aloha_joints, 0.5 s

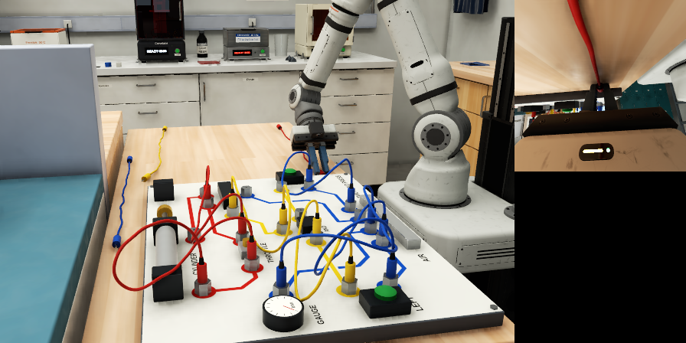R joints 42 19 136 38 68 20, 326 -69 15, 2 77 -64, -100 2 0, 12. Torso joints 393. Base. Camera 701 1074 402, -18 -93 -31, -98 19 0
[0.740, 0.336, 2.375, 0.672, 1.193, 0.345, 0.11, 0.393, 0.000, 0.000, 0.000]

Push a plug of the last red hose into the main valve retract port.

[0.727, 0.303, 2.376, 0.670, 1.196, 0.368, 0.00, 0.393, 0.000, 0.000, 0.000]
